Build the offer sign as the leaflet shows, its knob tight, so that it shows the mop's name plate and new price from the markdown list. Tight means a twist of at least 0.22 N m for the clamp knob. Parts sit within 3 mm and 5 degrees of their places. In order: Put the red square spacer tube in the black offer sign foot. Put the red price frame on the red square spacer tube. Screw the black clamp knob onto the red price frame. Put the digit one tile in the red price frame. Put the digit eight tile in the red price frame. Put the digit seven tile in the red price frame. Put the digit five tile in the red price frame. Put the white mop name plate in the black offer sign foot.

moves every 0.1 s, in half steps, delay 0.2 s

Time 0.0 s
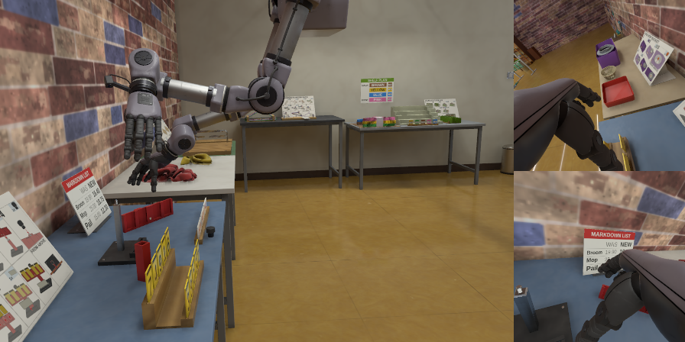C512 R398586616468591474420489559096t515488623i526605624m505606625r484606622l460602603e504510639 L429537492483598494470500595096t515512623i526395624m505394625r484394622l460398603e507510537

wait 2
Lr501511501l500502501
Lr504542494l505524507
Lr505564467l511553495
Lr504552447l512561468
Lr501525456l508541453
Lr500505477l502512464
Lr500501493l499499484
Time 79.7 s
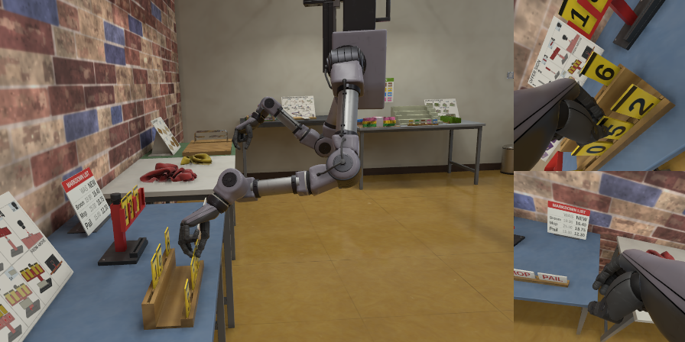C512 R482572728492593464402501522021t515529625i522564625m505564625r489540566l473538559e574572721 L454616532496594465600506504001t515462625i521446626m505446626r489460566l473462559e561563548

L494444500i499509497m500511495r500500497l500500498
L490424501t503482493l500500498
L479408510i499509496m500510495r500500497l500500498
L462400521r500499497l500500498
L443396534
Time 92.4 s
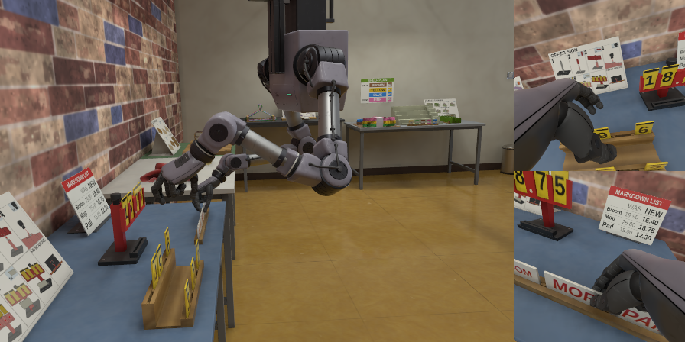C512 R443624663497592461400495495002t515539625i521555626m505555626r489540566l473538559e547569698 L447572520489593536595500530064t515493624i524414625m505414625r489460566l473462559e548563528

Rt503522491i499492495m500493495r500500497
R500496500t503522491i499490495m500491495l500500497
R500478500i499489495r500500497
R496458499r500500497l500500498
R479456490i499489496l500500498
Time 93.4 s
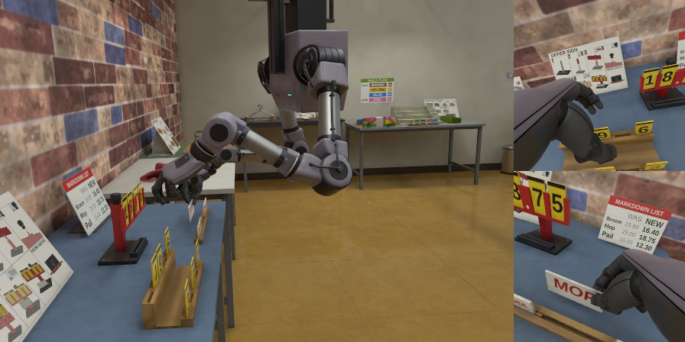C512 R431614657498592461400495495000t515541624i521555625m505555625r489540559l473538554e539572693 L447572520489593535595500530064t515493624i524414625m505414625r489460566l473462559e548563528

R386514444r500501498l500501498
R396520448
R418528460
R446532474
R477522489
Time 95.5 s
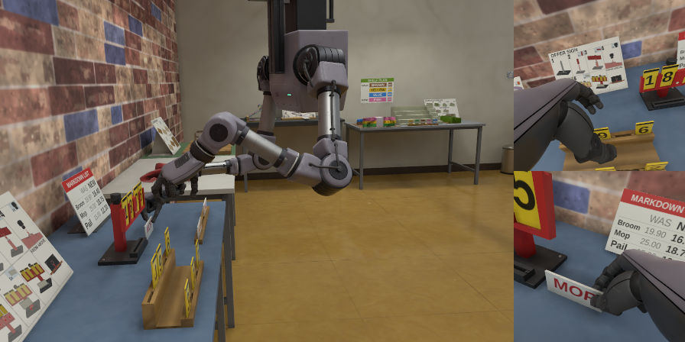C512 R396626640495591459400492494004t515539625i521557626m505557625r488543556l472540551e503575674 L447572520489593536595500530064t515493624i524414625m505414625r489460566l473462559e548563528

R497500500494502497500t500496500i500501500m500502500r500498507l500499504
R494498503487502496500m500499500r500499506l500499505
R496500507473500496500r500499505l500499504
R499504510462498496500l500499504
R501506513455496497500
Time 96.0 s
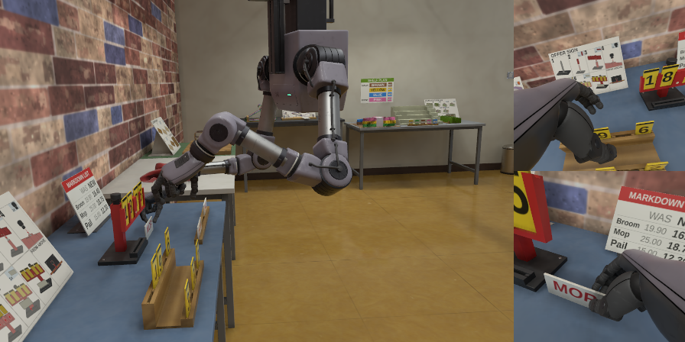C512 R396625640497588452400494495013t515533625i522561626m505561625r489540563l473539557e502575675 L447572520489593536595500530064t515493624i524414625m505414625r489460566l473462559e548563528

R500506511448496498500
R499506513446498497500
R499504513449498497500
R499506510452498497500
R499504510455498497500t500502500i500497500m500499500
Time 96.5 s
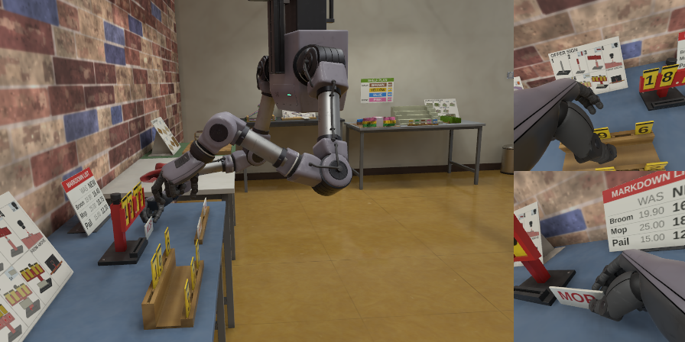C512 R396626641502555416400495495013t515533625i522561626m505561625r489540566l473538560e494572694 L447572520489593536595500530064t515493624i524414625m505414625r489460566l473462559e548563528

R499502507465498498500t500506500i499494500m500495500
R497500506475500500500i499494500
Rt500506500i499493500m500495500
Rt500506500m500495500
Rt500501500i500497499m500495500
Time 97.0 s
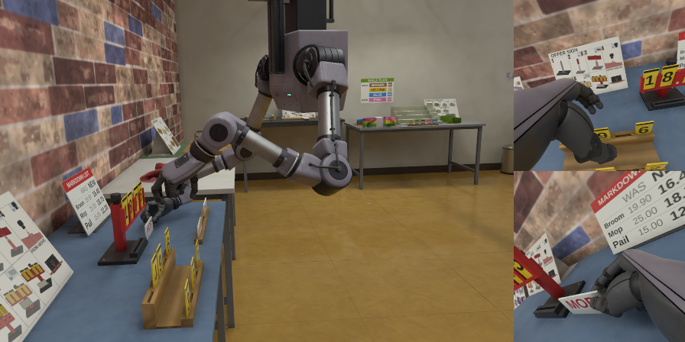C512 R396626643503530405400495496003t515538625i521555626m505556625r489540566l473538560e484568697 L447572520489593536595500530064t515493624i524414625m505414625r489460566l473462559e548563528

Rt501506498i500495498m500498499
Rt502515495i499492497m500495497r500501498l500500498
Rt503523491i499489496m500493495r500500497
Rt503524490i499487495m500491495l500500497
Rt503524490i499486495m500490495r500500497
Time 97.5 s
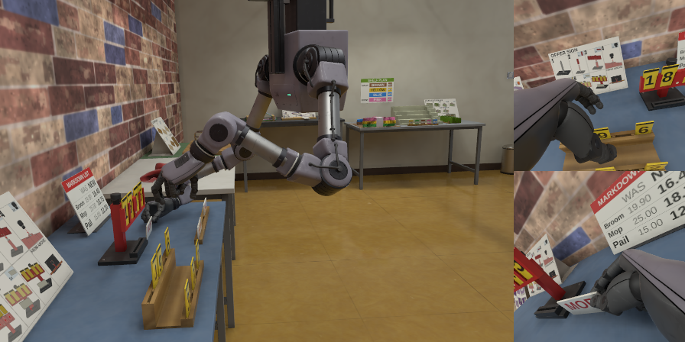C512 R396626643503530405400495495000t514539625i521553626m505554626r489540565l473538559e484568698 L447572520489593536595500530064t515493624i524414625m505414625r489460566l473462559e548563528

R500498500m500490495r500500497l500500498
R500478494497500500500l500500498
R500456489492500500500i499486494r500500497l500500498
R502456467492500500500
R505468442490500499500t504523490r500501497l500501498
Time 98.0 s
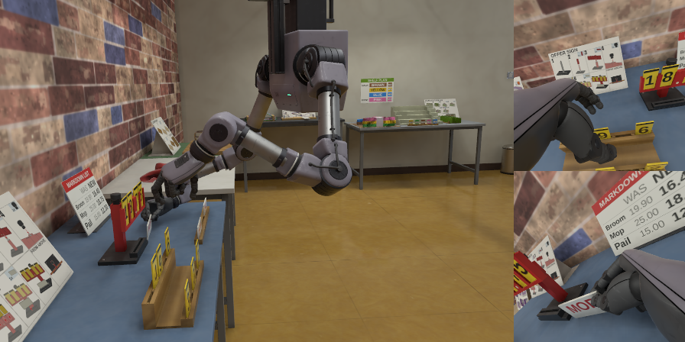C512 R396623642503528404400495496000t514540625i521553626m505554625r489540560l473538555e486568698 L447572520489593536595500530064t515493624i524414625m505414625r489460566l473462559e548563528

R505482422490500499500
R505494417492500500500
R503500415r500501499l500501498
R502502419496500501500
R503502426
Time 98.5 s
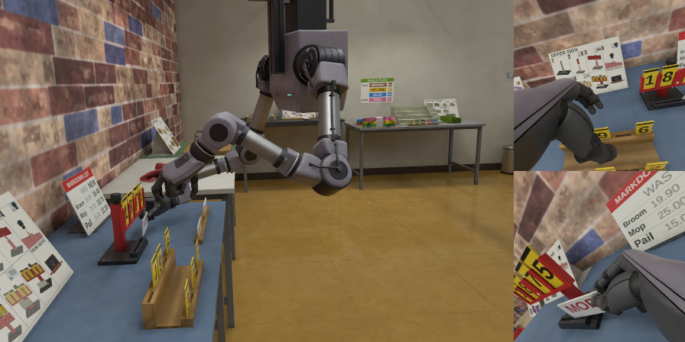C512 R397616624503520402400495496000t514540625i521553626m505554625r488541557l473539553e489571690 L447572520489593535595500530064t515493624i524414625m505414625r489460566l473462559e548563528

R503502441497500500500r500501499l500501499
R504502465
hold
R500500500
hold
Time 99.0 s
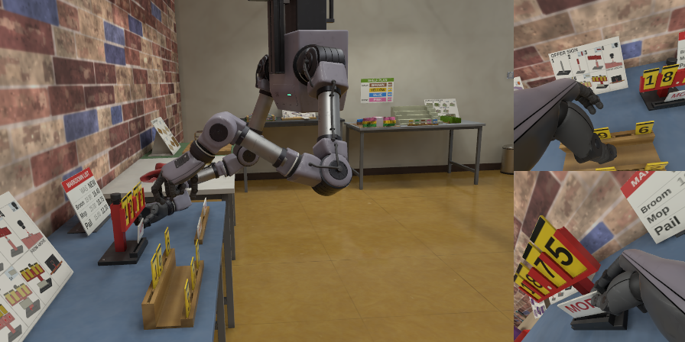C512 R398617608503518402400495496000t514540625i521553626m505554625r488543556l472540551e488571678 L447572520489593535595500530064t515493624i524414625m505414625r489460566l473462559e548563528

R499500499500502497500
R500502492497508489500
R503502480493516482500
R503502472494514486500
R503504472
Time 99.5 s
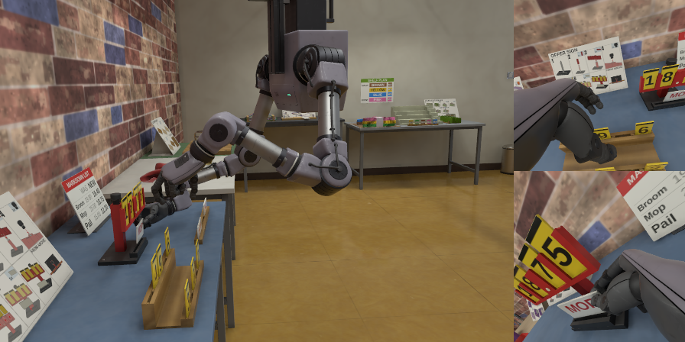C512 R397617607498515401400502502000t514540625i521553626m505554625r488543556l472540551e491572676 L447572520489593536595500530064t515493624i524414625m505414625r489460566l473462559e548563528

R499502479
R499504484
R501508490504500499500
R501512496508500500500
R500512497510500501500
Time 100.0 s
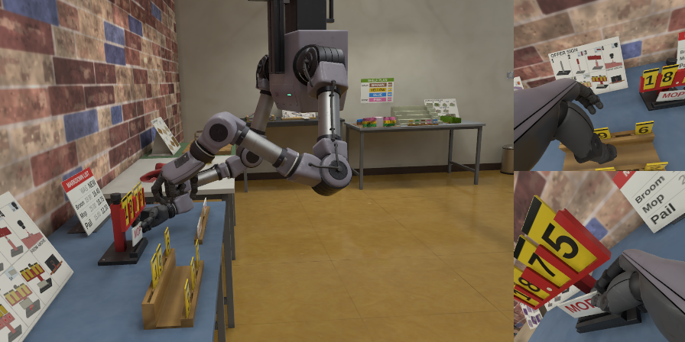C512 R398618601496516401400505505000t514540625i521553626m505554625r488543556l472540551e491572671 L447572520489593536595500530064t515493624i524414625m505414625r489460566l473462559e548563528

R500512497510500501500
R500510497511500500500
R500510494511500500500
hold
hold
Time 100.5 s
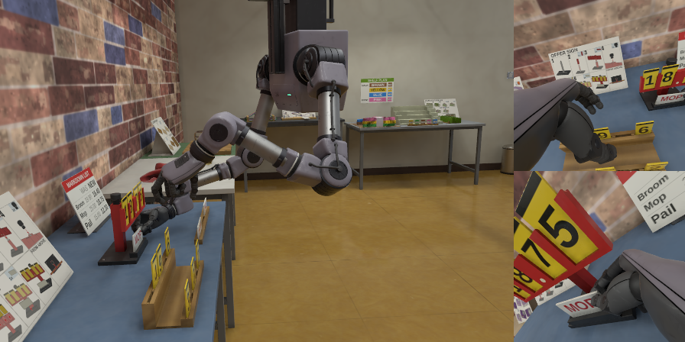C512 R398621600496525403400504505000t514540625i521553626m505554625r488543556l472540551e492572669 L447572520489593536595500530064t515493624i524414625m505414625r489460566l473462559e548563528

hold
hold
Rt504519493i499489496m500492496
R501498501t501507498i500496499m500497499
Rt500499500i500501500m500501500
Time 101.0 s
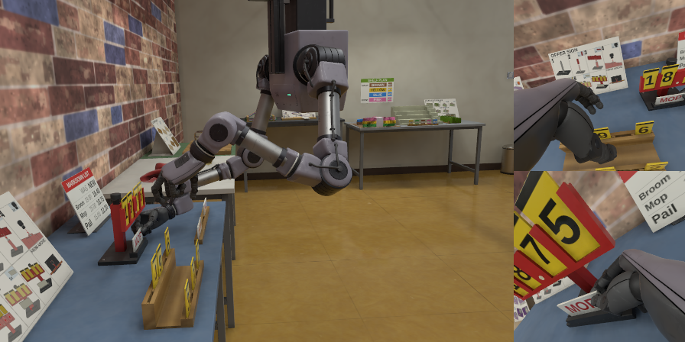C512 R398622600496526404400504505000t514540625i521553626m505554625r488543556l472540551e492572668 L447572520489593536595500530064t515493624i524414625m505414625r489460566l473462559e548563528

R500500500
Ri500501500
R499498504t500500499m500501500
R498496530t500498500i500502500m500503500
R497496559t500499500i500501500m500501500
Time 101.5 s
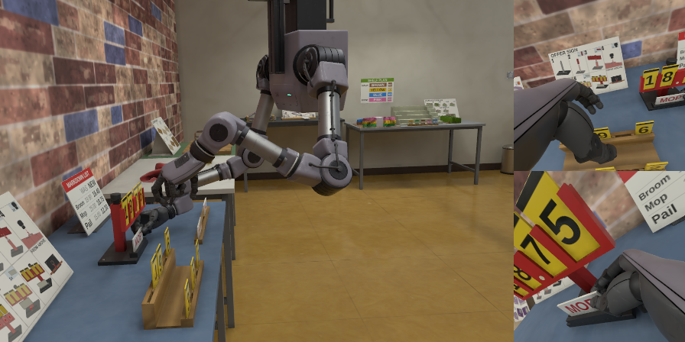C512 R398622600496526404400504505003t514538625i521555627m505556626r488543556l472540551e492572668 L447572520489593536595500530064t515493624i524414625m505414625r489460566l473462559e548563528

R497494585t500496500i500504500m500504500
R497490590504498499500t501494500i501510500m500506500r500498505l500498504
R504482583518492499500t501491500i501513500m500509500r500499505l500499504
R509474578533486499500t501490500i501512500m500511500r500499505l500499504
R519464579547482502500t500489500i501509499m500511500r500499506l500499505
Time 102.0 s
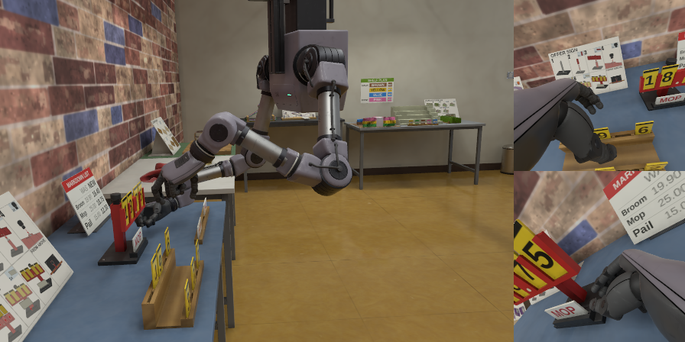C512 R397620619498530405400504504014t514533625i522561626m505561625r488541558l472539553e495573680 L447572520489593536595500530064t515493624i524414625m505414625r489460566l473462559e548563528

R525456588558478505500t500489500i501508499m500512500
R531450594565476509500t500489500i501509499m500511500r500499504l500499504
R532452589564476513500m500507500
R528462574548480512500m500502500
R522474554528486509500
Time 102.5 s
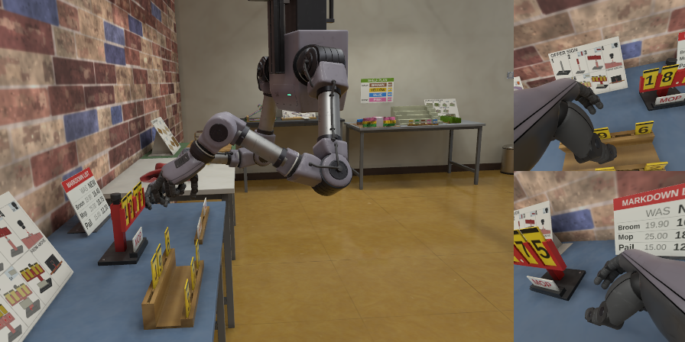C512 R405609646511577437401501485048t515516625i523578625m505580626r489540566l473538559e504574697 L447572520489593536595500530064t515493624i524414625m505414625r489460566l473462559e548563528

R511486531514492506500
hold
hold
hold
hold
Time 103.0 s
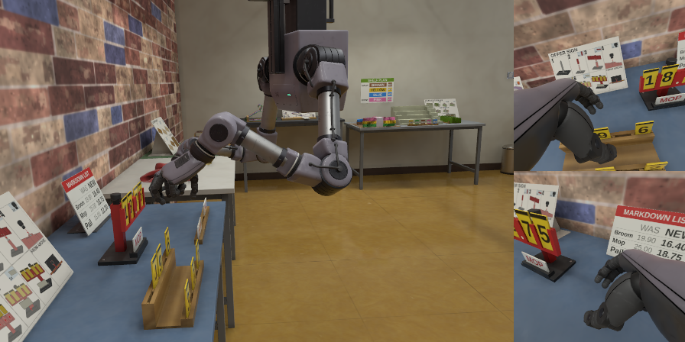C512 R408606654511585448402500479050t515514625i523579625m505579626r489540566l473538560e506572703 L447572520489593536595500530064t515493624i524414625m505414625r489460566l473462559e548563528

R500498500
hold
R500500500
hold
hold
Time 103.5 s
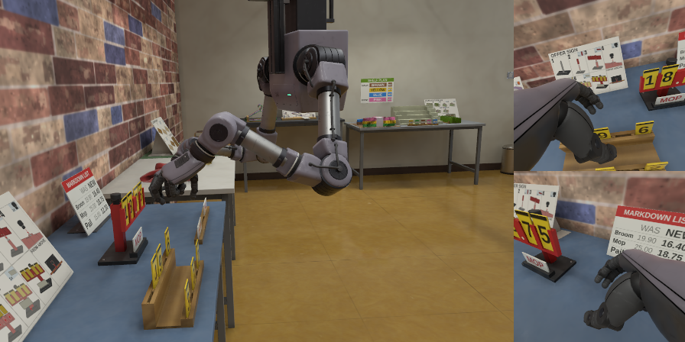C512 R408606654511585448402500478050t515514625i523579625m505579626r489540566l473538560e506572703 L447572520489593536595500530064t515493624i524414625m505414625r489460566l473462559e548563528

hold
hold
hold
hold
hold
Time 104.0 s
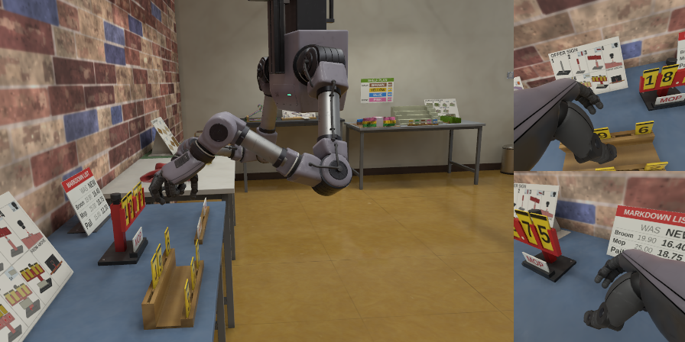C512 R408606654511585448402500478050t515514625i523579625m505579626r489540566l473538560e506572703 L447572520489593536595500530064t515493624i524414625m505414625r489460566l473462559e548563528

hold
hold
hold
hold
hold
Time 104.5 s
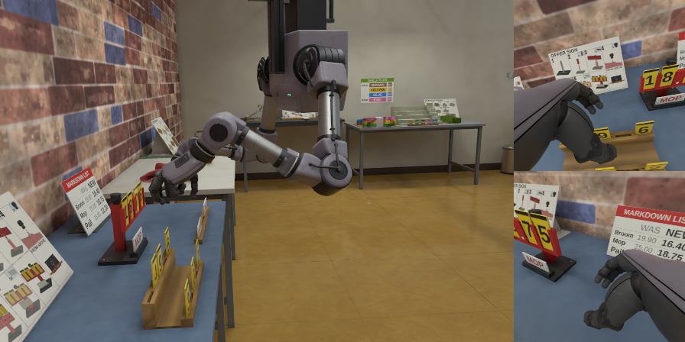C512 R408606654511585448402500478050t515514625i523579625m505579626r489540566l473538560e506572703 L447572520489593536595500530064t515493624i524414625m505414625r489460566l473462559e548563528

done
